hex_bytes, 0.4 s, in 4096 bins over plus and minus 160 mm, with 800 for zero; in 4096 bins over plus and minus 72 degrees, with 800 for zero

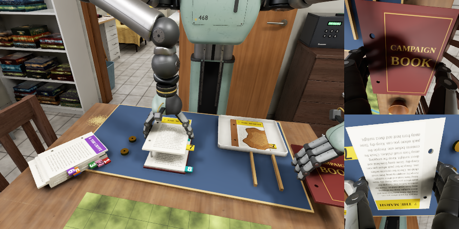R -16 414 537, 1 100 0, -98 1 19, 126, tips 0 -77 144, 23 67 146, 0 67 146, -23 67 146. L 381 386 337, -4 100 1, 98 4 -21, 126, tips 0 79 143, 23 -72 146, 0 -71 146, -23 -71 146. Base. Camera 506, 0 54 84, 100 1 0

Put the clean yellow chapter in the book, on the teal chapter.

81680C8238008008001D980080080080080080080080080080080080080080080080080080011B800800800800800800800800800800800800800800800
